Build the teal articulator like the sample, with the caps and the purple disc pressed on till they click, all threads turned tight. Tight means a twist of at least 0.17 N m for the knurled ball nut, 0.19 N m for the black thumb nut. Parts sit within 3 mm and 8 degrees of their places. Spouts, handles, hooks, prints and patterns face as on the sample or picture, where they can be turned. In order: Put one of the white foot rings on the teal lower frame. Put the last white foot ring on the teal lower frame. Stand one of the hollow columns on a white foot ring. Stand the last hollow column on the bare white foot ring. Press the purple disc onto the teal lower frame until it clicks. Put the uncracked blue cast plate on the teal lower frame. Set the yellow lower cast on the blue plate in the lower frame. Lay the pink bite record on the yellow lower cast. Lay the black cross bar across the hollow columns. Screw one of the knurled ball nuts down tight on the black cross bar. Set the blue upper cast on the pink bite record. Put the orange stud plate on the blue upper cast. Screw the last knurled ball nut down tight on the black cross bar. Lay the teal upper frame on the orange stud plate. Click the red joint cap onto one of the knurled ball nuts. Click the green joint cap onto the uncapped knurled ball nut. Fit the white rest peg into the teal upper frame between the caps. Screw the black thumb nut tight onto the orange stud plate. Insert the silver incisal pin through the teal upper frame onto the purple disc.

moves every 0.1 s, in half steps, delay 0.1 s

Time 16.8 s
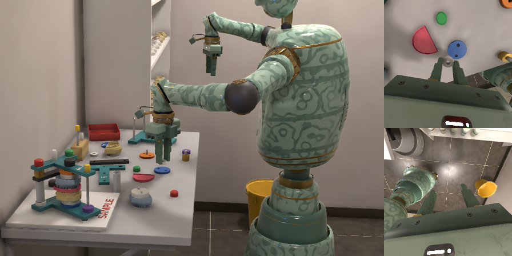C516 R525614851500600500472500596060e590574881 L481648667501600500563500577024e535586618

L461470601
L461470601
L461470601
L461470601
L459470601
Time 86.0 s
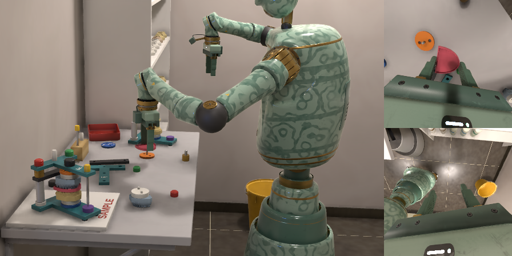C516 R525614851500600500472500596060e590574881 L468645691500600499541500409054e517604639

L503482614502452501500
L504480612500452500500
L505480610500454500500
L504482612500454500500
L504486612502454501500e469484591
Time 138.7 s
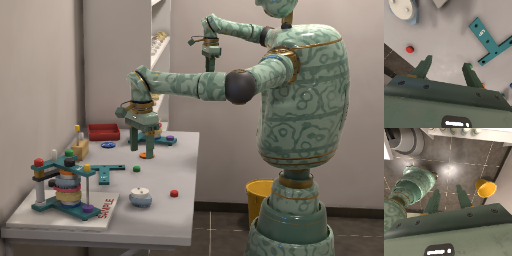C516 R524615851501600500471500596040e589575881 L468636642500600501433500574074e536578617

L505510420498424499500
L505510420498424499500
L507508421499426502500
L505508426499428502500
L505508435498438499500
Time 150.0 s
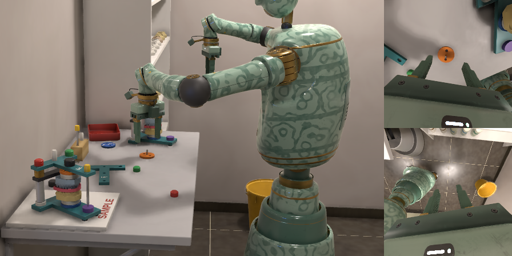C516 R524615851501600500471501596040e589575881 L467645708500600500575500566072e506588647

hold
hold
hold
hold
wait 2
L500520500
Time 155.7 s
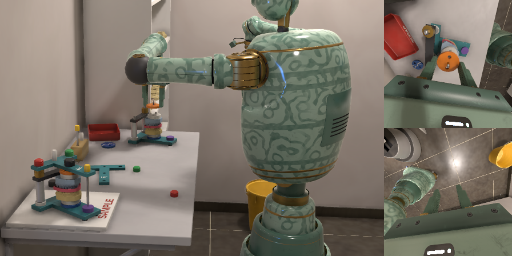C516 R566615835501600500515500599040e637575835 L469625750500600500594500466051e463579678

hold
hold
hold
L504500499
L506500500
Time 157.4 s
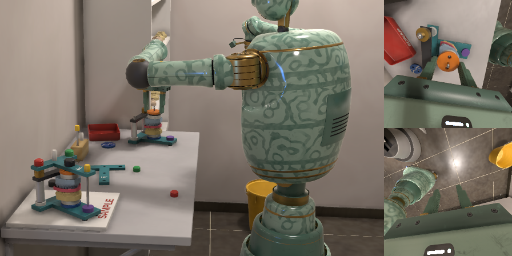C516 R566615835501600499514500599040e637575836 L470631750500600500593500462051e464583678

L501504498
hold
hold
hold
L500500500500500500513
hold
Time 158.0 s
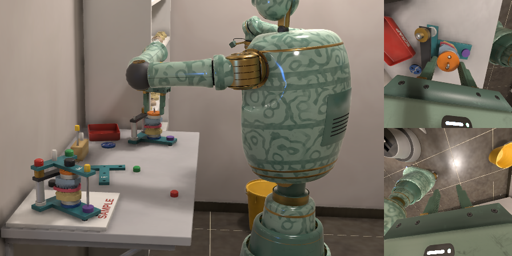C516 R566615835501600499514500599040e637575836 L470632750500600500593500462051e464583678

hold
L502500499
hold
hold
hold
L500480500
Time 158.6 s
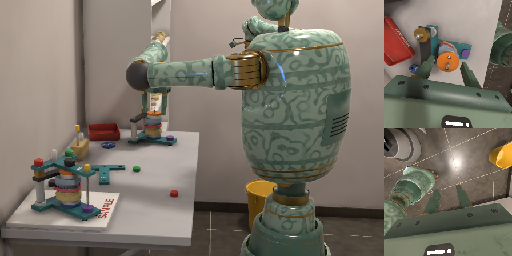C516 R566615835501600499514500599040e637575836 L470633750500600500593500462064e464584678

L495460494500496500480
L476450474502482499500
L457454449505466497500
L441472432505452497500
L433492425506444500500
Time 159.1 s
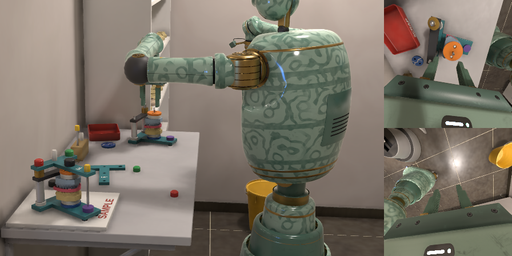C516 R566615836501600499514501599040e637575836 L465623745500600502597500475044e463577672

L431502423506442500500
L431504423506444500500
L429504422506444502500
L429502422508442502500
L430502421507444504500
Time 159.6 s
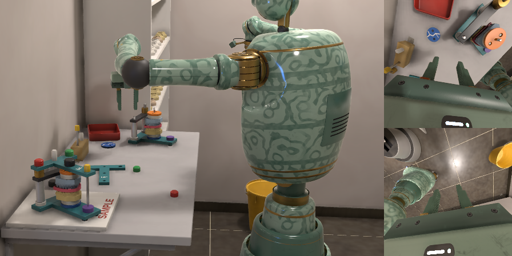C516 R566615835501600499514501599040e637575836 L446623724498600508596500528044e464577650

L430502421505444504500
L427504422505444504500
L427504422505444506500
L428502420504442507500
L430502421502442507500
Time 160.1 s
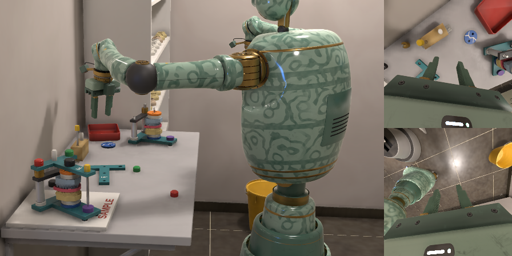C516 R566615835501600499514501599040e637575836 L426624702489599511568499574044e469577634

L428502420502444507500
L429508422502446507500
L438530429502452507500
L449556441500460506500
L465568458500470506500
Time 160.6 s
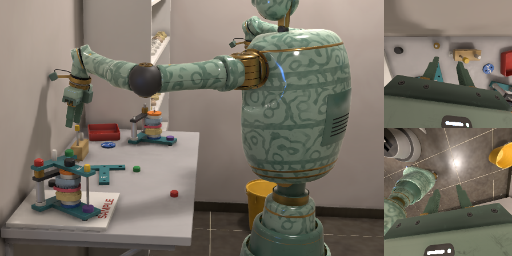C516 R566615835501600499514500599040e637575836 L407628681480598505522499598044e471578629

L476566474499480504500
L486550483499488502500
L492530491499494502500
L497514495
hold
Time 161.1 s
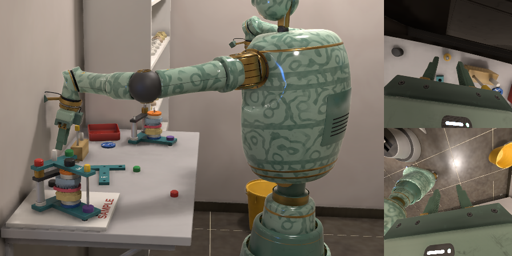C516 R566615835501600499514500599040e637575836 L401642674476597501504500600044e471582630

hold
hold
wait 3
L501514502
L501532504
L499538502
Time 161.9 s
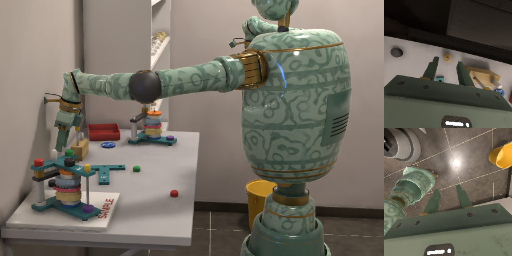C516 R566615835501600499514500599040e637575836 L401644674476597501504500600044e471583630

L499538502
L500536500
L502534499
L502528501
L500522500
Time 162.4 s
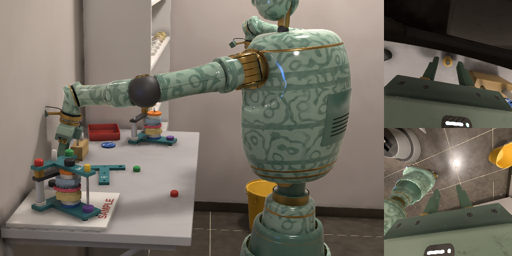C516 R566615835501600499514500599040e637575836 L400655674476597501504500600044e471586632

L500510500
hold
hold
L501500498502500501460
L501500498502500501460
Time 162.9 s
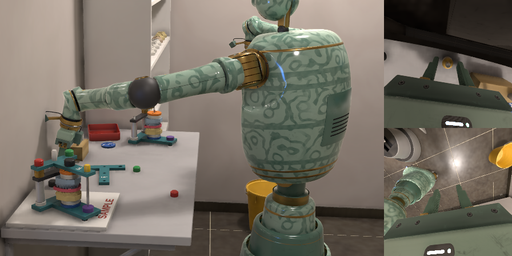C516 R566615835501600499514500599040e637575836 L400658674476597501504500600044e471587633

L502498501500500500468
L502498501
hold
hold
L500484500
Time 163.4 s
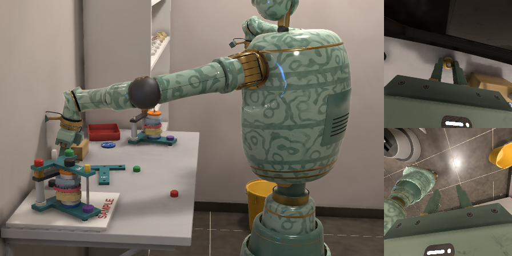C516 R566615835501600499514500599040e637575836 L400658674476597501504500600023e471587632

L503468503
L507444511
L513420519
L520406525
L526402533
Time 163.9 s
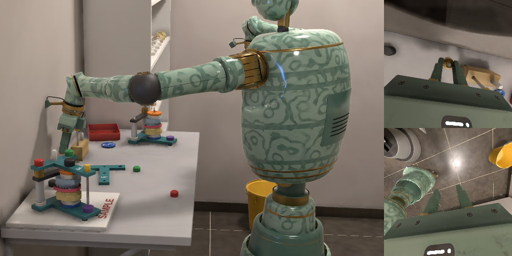C516 R566615835501600499514500599040e637575836 L402644677476597501504500600023e471584630

L529404542e497466503
L535416550
L549448565
L558484578
L556524577
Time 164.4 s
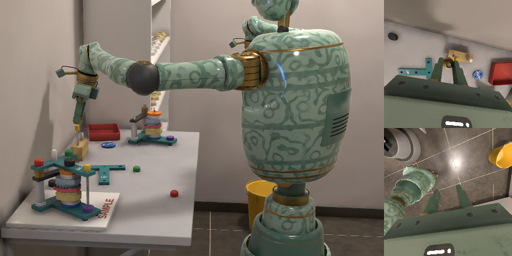C516 R566615835501600499514500599040e637575836 L413624691476597501504500600023e470577632

L549556567
L542576556
L536584548
L532580541
L529568536
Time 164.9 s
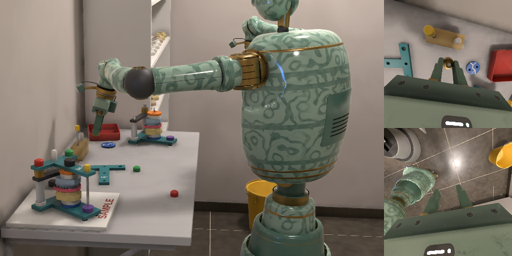C516 R566615835501600499514500599040e637575836 L424642708476597501504500600023e467582640

L522548525
L512528514
L507512506
hold
hold
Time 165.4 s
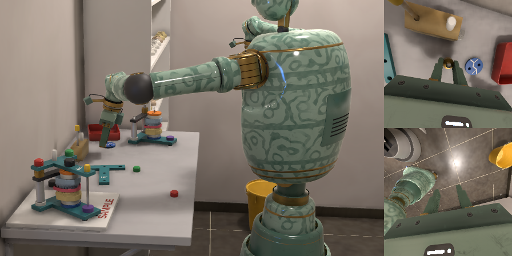C516 R566615835501600499514500599040e637575836 L428652713476597501504500600023e466587645

hold
hold
L500498500
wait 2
L500510500
L500522500
L500524500
L501520498
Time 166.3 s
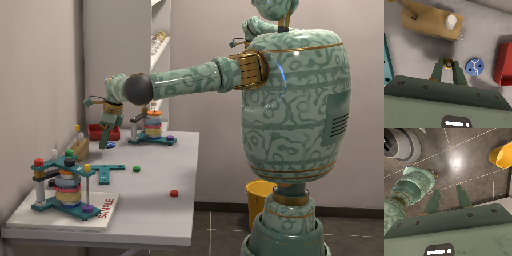C516 R566615835501600499514500599040e637575836 L428654713476597501504500600023e466588645

L502514499
L502510501500500500521
hold
hold
hold
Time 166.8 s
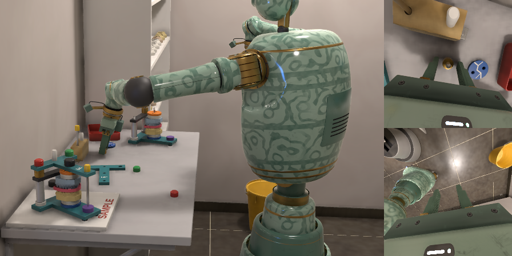C516 R566615835501600499514500599040e637575836 L428658713476597501504500600044e466589646

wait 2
L500484500
L500466500
L502446499499500498500
L501436498498500491500
L499450498498498479500
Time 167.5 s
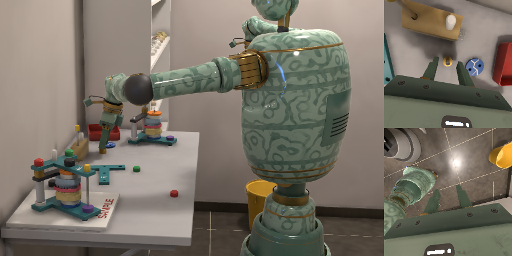C516 R566615835501600499514500599040e637575836 L428651713477597501504500600044e466587645

L499470498497498468500
L500484500498500470500
L502492501500500479500
L502496501
L500498500
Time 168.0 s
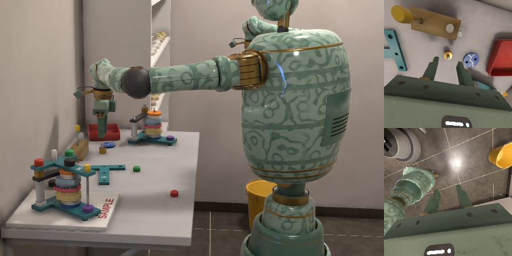C516 R566615836501600499514500599040e637575836 L428643713499600500503500600044e464583650

hold
hold
hold
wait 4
L502516499
L502532499
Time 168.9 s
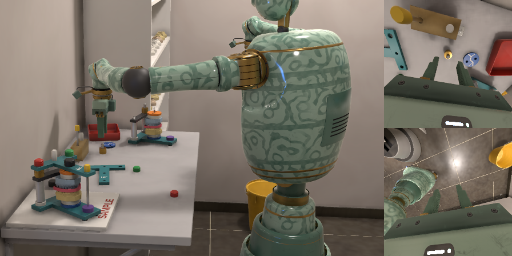C516 R566615835501600499514500599040e637575836 L428643713500600500503500600044e464583650

L500538500
L500538500
L502538501
L502534501
L500528500
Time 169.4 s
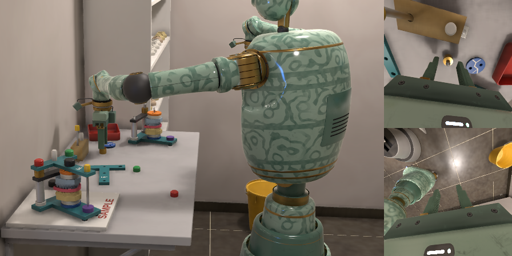C516 R566615835501600499514500599040e637575836 L428654713500600499503501600044e465588651

L501522498e501502502
L502512499
hold
hold
L500500500500500500460
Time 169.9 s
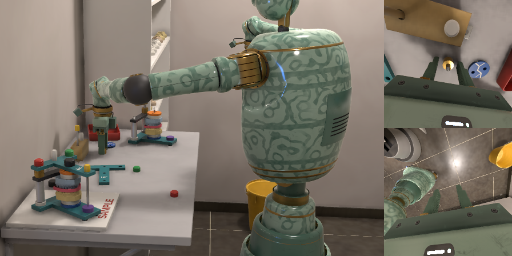C516 R566615835501600499514501599040e637574836 L428658713500600500503500600044e465589652

L500500500500500500460
L500498500502500501471
hold
hold
hold
R488504484501500502460 L504484501
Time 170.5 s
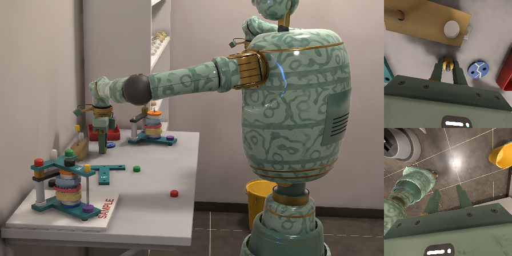C516 R566615835501600499514500599040e637574836 L428658713499600500503500600023e465589652

R470510466502498507500 L510468509500498500500
R453518448503498511500 L523450528501494498500
R439524434502498515500 L537438544499488498500
R431528423501498517500 L546428556498486499500
R430528421503498518500 L552422562500486500500
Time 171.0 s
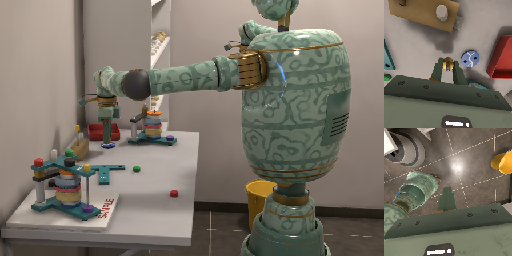C516 R556619825493600501513500599000e631576837 L433649718500600500498500600023e464585653

R430526421503496518500 L554420564500484500500
R429528418501496517500 L554424564500484500500
R428528420501498517500 L552440564500484500500
R428528420501498517500 L547458558501484498500
R429528418501496519500 L537474544501488498500
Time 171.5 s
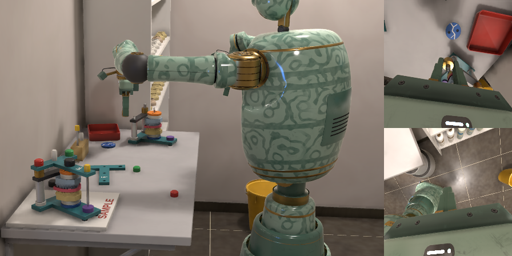C516 R537627803478597503511500599000e612582838 L447629736499600500484500599023e462574665

R429528418501496519500 L523486528500494500500
R429526418503498518500e414542472 L513494512
R428526420503498518500
R428528420501498519500
R428526420501496519500
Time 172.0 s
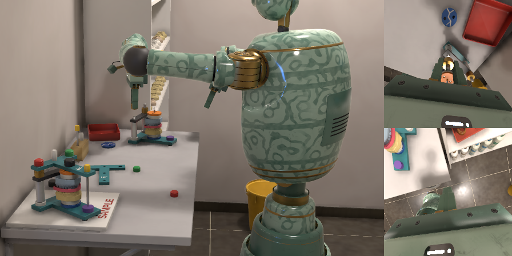C516 R517635781463593504508500600000e588592831 L453625743500600500478500598023e463571671

R428526420501496519500
R428528420503498518500
R430528421503498518500
R430526421501498519500
R438524429501498517500
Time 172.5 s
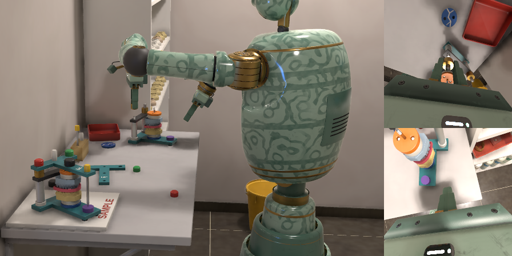C516 R498642759448585503506500600000e569603816 L453625743500600500478500598023e463571671

R447520440502496515500
R463516457501498511500
R478512475500500506500
R490506491
hold
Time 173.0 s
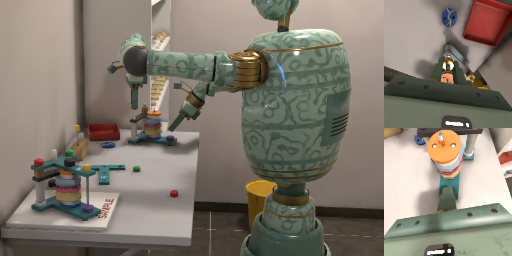C516 R485647745439579503504500600000e560609803 L453625743500600500478500598023e463571671

hold
hold
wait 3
R501508498
R499518498
R499520498
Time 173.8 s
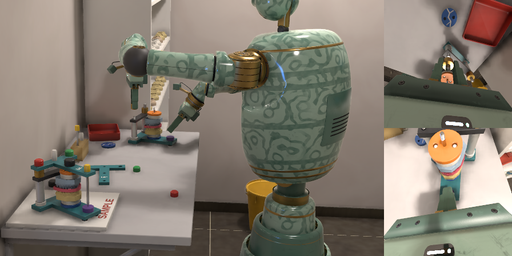C516 R485648745439579503504500600000e560610803 L453625743500600500478500598023e463571671

R498516499
R500510500
hold
hold
hold
R501508498
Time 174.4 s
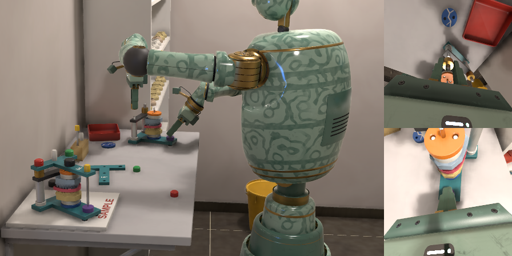C516 R484651744438579503504500600000e561612802 L453625743500600500478500598023e463571671

R501510498
hold
hold
R501512498 L498516501
L498532501
L499532502
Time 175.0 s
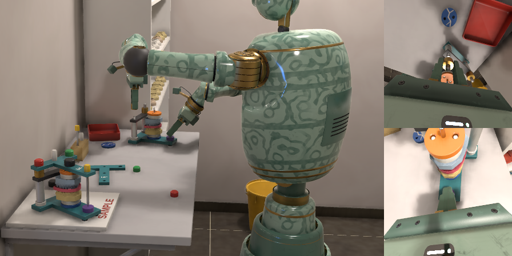C516 R484651744438578503504500600000e561612802 L453627743500600500478500598023e463572671

R501514498 L500524500
L500518500
L498514499
L498512499
L500510500
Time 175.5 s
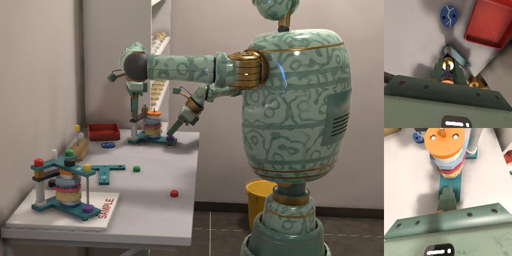C516 R484651744438578503504500600000e561612802 L452633743500600500478500598023e463576672

L500506500
hold
hold
L500506500500546500500
L500504500501594498500
L500504500501614498500
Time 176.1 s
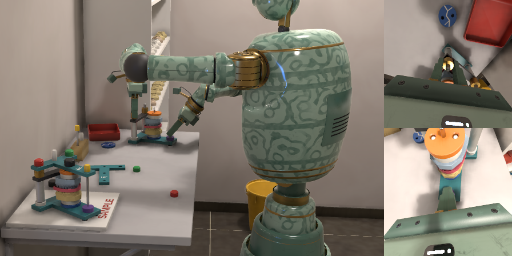C516 R484651744437578503504500600000e561612802 L452634743500600500491500600023e463577672

L500504500501614498500
L500504500501614498500
L500504500501616498500
L500504500501616498500
L501504502501616498500
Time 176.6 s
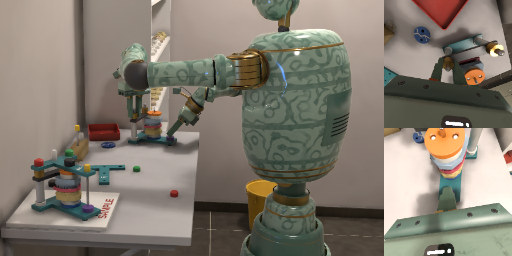C516 R484651744437578503504500600000e561612802 L452634743500600500583501556023e463583672

L501504502501614498500
L501504502501614498500
L501504502501616498500
L502504501501616498500e507534506
L502504501501616498500
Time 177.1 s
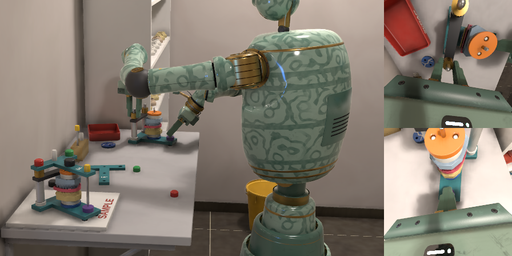C516 R484651744438578503504499600000e561612802 L452634743499600500589501454023e464589672

L502504501501614498500
L502504501499614498500
L502504501499616498500
L502504501501616498500e509532511
L502504501500616500500
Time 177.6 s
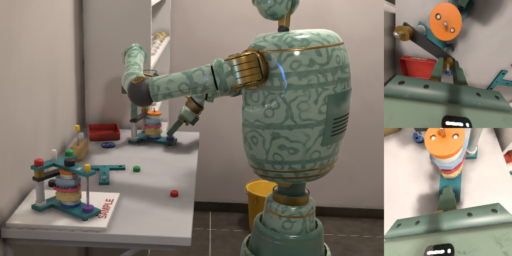C516 R484651744438578503504500600000e561612802 L452634743499600500502500400023e466596674

L502504501500616500500
L502504501500614500500e506516508
L502504501500614500500e502504501
L502504501498608499500e498496499
L502502501498576499500
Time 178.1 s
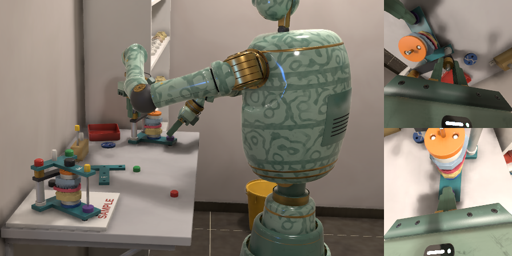C516 R484651744438578503504500600000e561612802 L452634743500600501413500450023e467601675

L502500501500538500510
L502500501500516500509
hold
hold
L498500499500492500500
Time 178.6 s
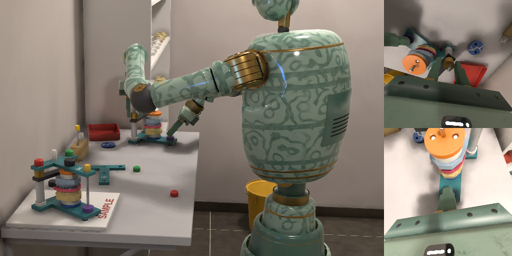C516 R484651744438578503504500600000e561612802 L453634743500600500401500486032e467601676

L498500499500450500500
L499500498500408500500
L498500499500388500500
L498500499500384500500
L498500499500384500500
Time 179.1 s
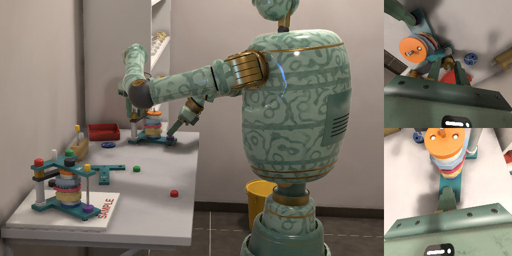C516 R484651744438578503504500600000e561612802 L453634743499600500425500434032e466597674

L500500500501386498500
L500500500501386498500
L500500500500384500500
L500500500498384499500
L498500499498384499500
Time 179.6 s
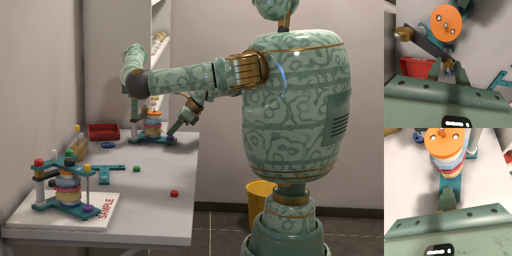C516 R484651744438578503504500600000e561612802 L453634743500600500524500403032e464589672

L498498499500384500500e499482498
L498498499500384500500
L501500498500384500500
L500502500500384500500
L500502500500386500500
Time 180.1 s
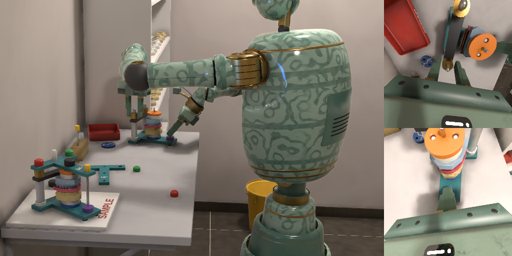C516 R484651744438578503504500600000e561612802 L453634743500600500597500477032e463583671

L498500499500386500500
L498498499500384500500
L498500499500384500500
L500500500500384500500
L500500500500384500500
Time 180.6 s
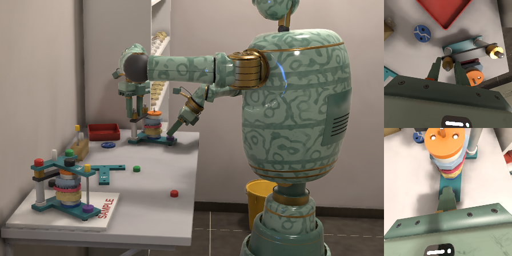C516 R484651744438578503504500600000e561612802 L452634743499600500565500576032e463576671

L500500500500384500500
L498500499501392498500
L498500499501426498500
L500500500500462500468
hold
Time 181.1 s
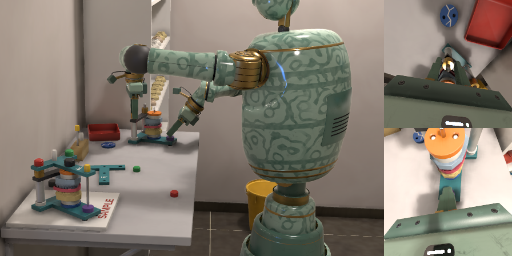C516 R484651744438578503504500600000e561612802 L452634743500600500474500597032e463570672

L498500499500498500500
hold
hold
hold
L498500499500548500500
L498502499500598500500
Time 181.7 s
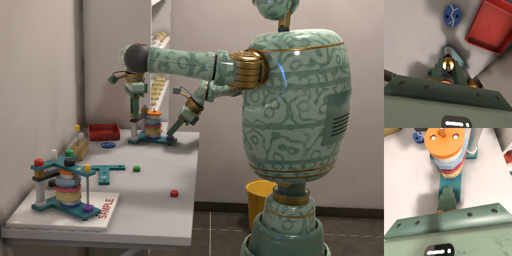C516 R484651744438578503504500600000e561612802 L453634743500600500473500596023e463570672

L498502499500614500500
L498502499500614500500
L500502500500616500500
L499502502500616500500
L499502502500616500500
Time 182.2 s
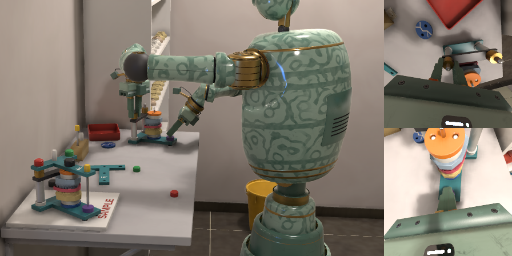C516 R484651744438578503504500600000e561612802 L453634743500600500572500570023e463576671

L499502502500616500500
L499502502501616498500
L501502502501616498500
L501500502501616498500
L501500502501616498500
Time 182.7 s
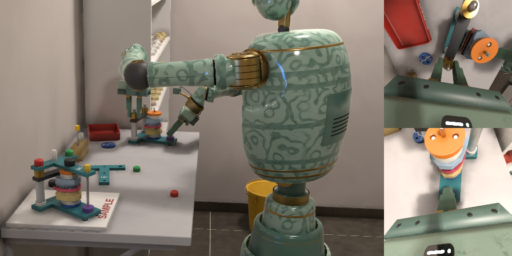C516 R484651744438578503504500600000e561612802 L452634743499600500595501468023e463582671

L503500503501616498500
L503500503501616498500
L503500503501616498500
L504500501501616498500
L504500501501618498500
